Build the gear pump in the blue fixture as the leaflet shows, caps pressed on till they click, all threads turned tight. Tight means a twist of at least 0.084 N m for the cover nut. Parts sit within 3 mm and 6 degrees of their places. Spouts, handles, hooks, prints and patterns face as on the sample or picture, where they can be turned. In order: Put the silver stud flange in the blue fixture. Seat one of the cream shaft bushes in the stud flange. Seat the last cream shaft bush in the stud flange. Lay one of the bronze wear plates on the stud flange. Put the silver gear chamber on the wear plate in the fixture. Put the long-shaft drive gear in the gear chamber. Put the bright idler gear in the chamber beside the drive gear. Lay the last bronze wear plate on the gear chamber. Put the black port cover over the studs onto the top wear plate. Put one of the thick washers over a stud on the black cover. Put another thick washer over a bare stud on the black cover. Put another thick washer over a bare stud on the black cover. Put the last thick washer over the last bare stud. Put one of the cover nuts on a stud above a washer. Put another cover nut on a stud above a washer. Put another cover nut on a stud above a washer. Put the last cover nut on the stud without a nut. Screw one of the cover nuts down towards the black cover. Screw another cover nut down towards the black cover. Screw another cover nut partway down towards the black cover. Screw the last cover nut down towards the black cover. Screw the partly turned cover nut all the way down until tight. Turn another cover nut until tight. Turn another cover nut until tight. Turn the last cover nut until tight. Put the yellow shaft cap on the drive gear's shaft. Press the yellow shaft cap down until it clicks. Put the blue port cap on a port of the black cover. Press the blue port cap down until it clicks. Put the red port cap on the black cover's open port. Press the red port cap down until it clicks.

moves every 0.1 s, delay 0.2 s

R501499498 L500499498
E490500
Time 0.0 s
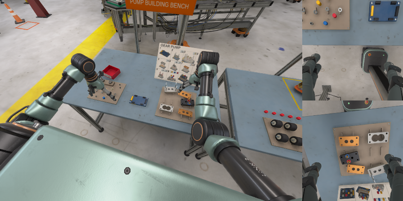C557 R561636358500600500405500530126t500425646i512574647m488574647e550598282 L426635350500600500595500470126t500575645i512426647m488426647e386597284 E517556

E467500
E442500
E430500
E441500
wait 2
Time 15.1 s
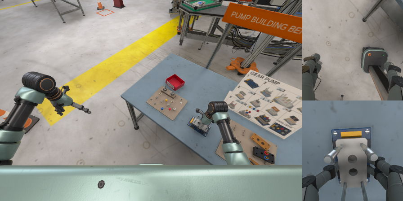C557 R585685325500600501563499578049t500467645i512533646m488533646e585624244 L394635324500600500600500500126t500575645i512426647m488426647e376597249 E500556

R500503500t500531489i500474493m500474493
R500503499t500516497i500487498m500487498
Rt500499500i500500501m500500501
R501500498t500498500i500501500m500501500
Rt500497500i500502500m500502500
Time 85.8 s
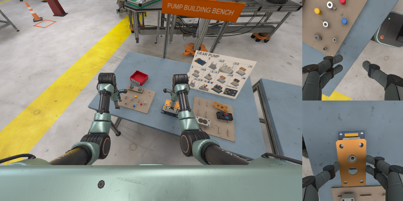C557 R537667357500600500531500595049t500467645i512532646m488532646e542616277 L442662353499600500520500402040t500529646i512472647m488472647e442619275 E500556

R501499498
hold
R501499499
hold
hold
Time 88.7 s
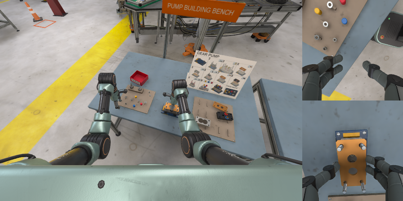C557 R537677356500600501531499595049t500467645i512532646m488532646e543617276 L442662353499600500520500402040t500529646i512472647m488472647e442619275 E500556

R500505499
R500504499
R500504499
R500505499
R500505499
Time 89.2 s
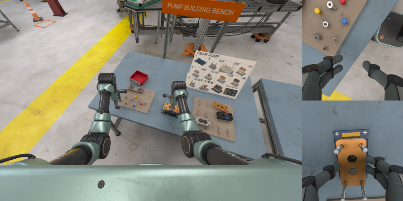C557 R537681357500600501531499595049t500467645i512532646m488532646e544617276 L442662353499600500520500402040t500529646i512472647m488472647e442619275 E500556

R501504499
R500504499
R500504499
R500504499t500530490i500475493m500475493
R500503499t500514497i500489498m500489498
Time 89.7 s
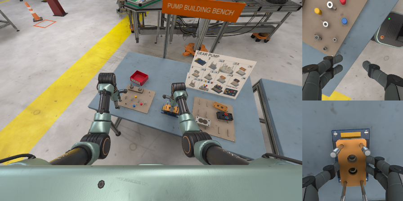C557 R537684357500600501531499595049t500467645i512532646m488532646e544617277 L442662353499600500520500402040t500529646i512472647m488472647e442619275 E500556

Rt500499500i500501500m500501500
Rt500498500i500502500m500502500
Rt500497500i500503500m500503500
Rt500497500i500503500m500503500
Rt500495500i500505500m500505500
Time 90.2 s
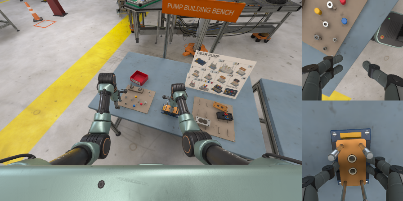C557 R537685357500600501531499595055t500463645i512535646m488535647e544617277 L442662353499600500520500402040t500529646i512472647m488472647e442619275 E500556

Rt500497500i500504500m500504500
hold
Rt500499501
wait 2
R501493499
R501486498
R500474499
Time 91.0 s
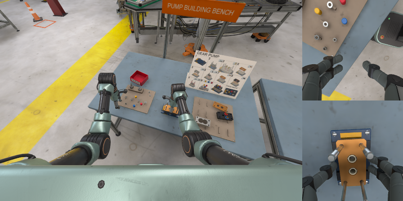C557 R537684357500600501531499595063t500459646i512539646m488539647e544617277 L442662353499600500520500402040t500529646i512472647m488472647e442619275 E500556

R500465498
R503459497t500504499i500497500m500497500
R509459494t500502500i500498500m500498500
R525472487t500505500i500496500m500496500
R542486480t500500501i500499500m500499500
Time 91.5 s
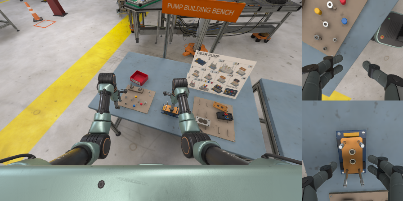C557 R538670356500600502531499595060t500461645i512538646m488538647e543617275 L442662353499600500520500402040t500529646i512472647m488472647e442619275 E500556

R553498475499501500500t500499500i500501500m500501500
R557503473i500501500m500501500
R556510473499501500500
R555516473
R553520474
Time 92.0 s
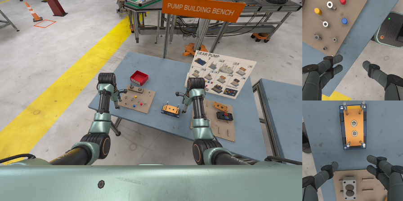C557 R560665346500600501532499595059t500461646i512537646m488537647e563623266 L442662353499600500520500402040t500529646i512472647m488472647e442619275 E500556

R550521475500501500500
R545520478
R537518481500501500500
R523515488
R511512494
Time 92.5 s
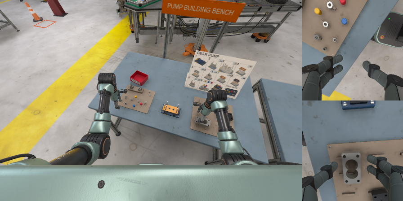C557 R587677333500600500533500594059t500461646i512537646m488537647e586622253 L442662354499600500520500402040t500529646i512472647m488472647e441619275 E500556

R502507498
R500502499
hold
hold
R500504498
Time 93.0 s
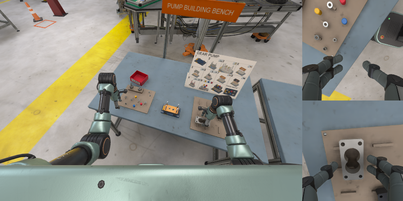C557 R590680332500600500533500594059t500461646i512537646m488537647e588621252 L442662354499600500520500402040t500529646i512472647m488472647e442619275 E500556

R500510499
R499513499
R499511500
R499506499
hold
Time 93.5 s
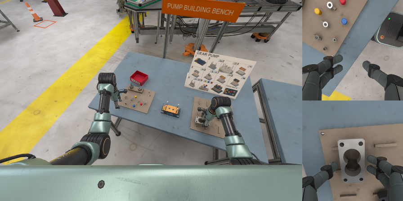C557 R590685332500600500533500594059t500461646i512537646m488537647e586622252 L442662354499600500520500402040t500529646i512472647m488472647e442619275 E500556

hold
Rt500505500i500495500m500495500
hold
Rt500505500i500495500m500495500
Rt500505500i500495500m500495500
Rt500505500i500495500m500495500
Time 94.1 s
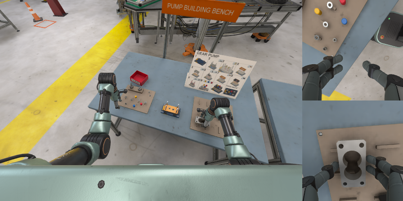C557 R590686332500600500533500594052t500465646i512534647m488534647e586622252 L442662354499600500520500402040t500529646i512472647m488472647e442619275 E500556

Rt500505499m500496499
Rt500518495i500487497m500487497
Rt500530489i500478493m500478493
Rt500533487i500474492m500474492
R499499499t500534487i500473492m500473492
Rt500533487
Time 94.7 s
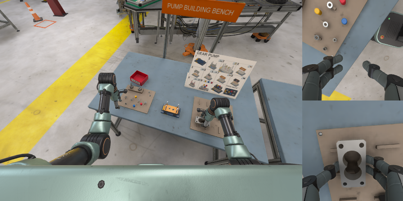C557 R590686332500600500533500594045t500469645i512531646m488531646e586622252 L442662354499600500520500402040t500529646i512472647m488472647e442619275 E500556

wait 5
R499498500
hold
hold
hold
R500493498
R499487499
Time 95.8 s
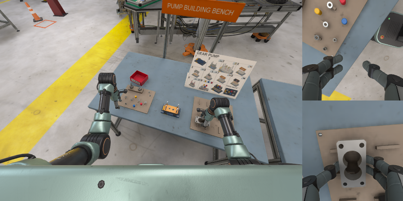C557 R590686332500600500533500594045t500469645i512531646m488531646e586622252 L442662353499600500520500402040t500529646i512472647m488472647e442619275 E500556

R493481502
R485477506
R472474512
R462473517
R452471522500499500500
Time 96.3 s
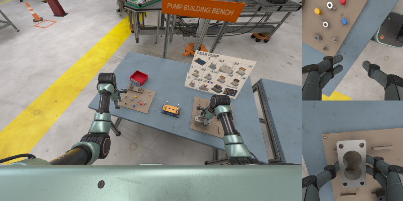C557 R587678333500600501533500594045t500469645i512531646m488531646e583622254 L442662354499600500520500402040t500529646i512472647m488472647e441619275 E500556

R450471522
R449474523500499500500
R447479524500499500500
R445485524
R446491523500499500500
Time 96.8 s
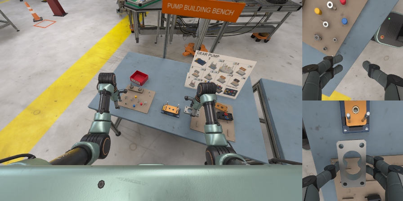C557 R563665345500600500532500595045t500469645i512531646m488531646e560622268 L442662353499600500520500402040t500529646i512472647m488472647e442619275 E500556

R451495522
R460498518500499500500
R475503511
R489507504
R498506500
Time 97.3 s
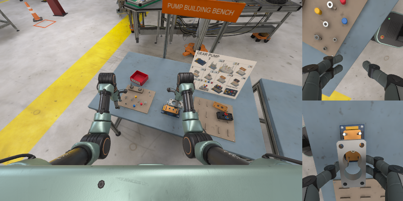C557 R539663356500600500530500595045t500469645i512531646m488531646e543616277 L442662353499600500520500402040t500529646i512472647m488472647e442619275 E500556

hold
hold
R500498498
hold
R500501498501500500500
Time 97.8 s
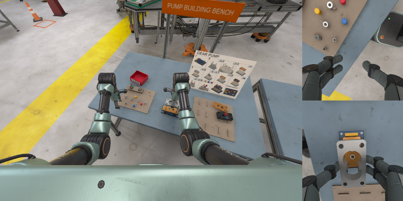C557 R537665357500600500530500595045t500469645i512531646m488531646e542616278 L442662353499600500520500402040t500529646i512472647m488472647e442619275 E500556

R501503498502500500500
R501504498
R501504498
R500505499
R500505499
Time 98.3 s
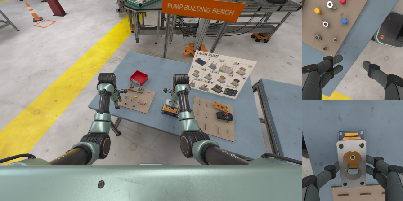C557 R537667357500600502530499595045t500469645i512531646m488531646e542617276 L442662353499600500520500402040t500529646i512472647m488472647e442619275 E500556

R500504499
R500504499
R500503499
hold
hold
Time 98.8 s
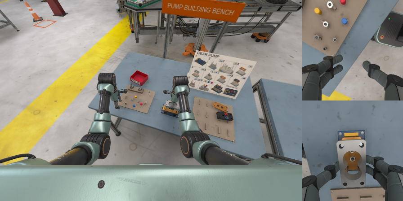C557 R537670357500600501530499595045t500469645i512531646m488531646e543617276 L442662353499600500520500402040t500529646i512472647m488472647e442619275 E500556

hold
R500500498
R500502498
R501504499
R501505499
R500504499
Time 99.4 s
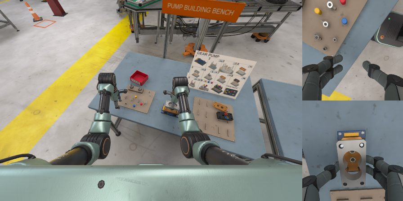C557 R537672357500600501530499595045t500469645i512531646m488531646e543617276 L442662353499600500520500402040t500529646i512472647m488472647e442619275 E500556

R500504499
R500504499
R500505499
R500505499
R501504499
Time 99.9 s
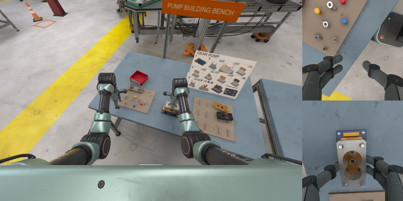C557 R537675357500600501530499595045t500469645i512531646m488531646e543617276 L442662353499600500520500402040t500529646i512472647m488472647e442619275 E500556

R501504498
R500504498
R500505499
R500504499
R500504499
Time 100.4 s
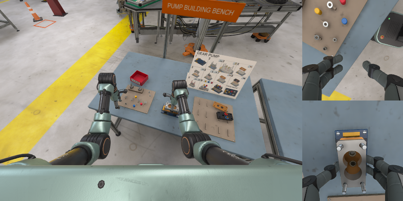C557 R537678356500600501530499595045t500469645i512531646m488531646e543617276 L442662353499600500520500402040t500529646i512472647m488472647e442619275 E500556

R500504499
R500505499
R500504499t500531489i500474492m500475493
R500503498t500516496i500487497m500487497
Rt500499500i500500501m500500501
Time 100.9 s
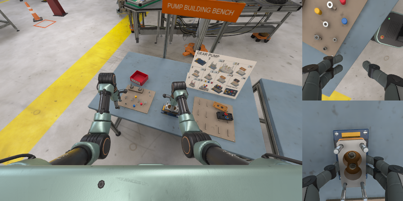C557 R537681357500600501530499595045t500469645i512531646m488531646e544617276 L442662353499600500520500402040t500529646i512472647m488472647e442619275 E500556

Rt500498500i500502500m500502500
Rt500498500i500503500m500503500
Rt500497500i500503500m500503500
Rt500494500i500507500m500506500
Rt500494500i500506500
hold
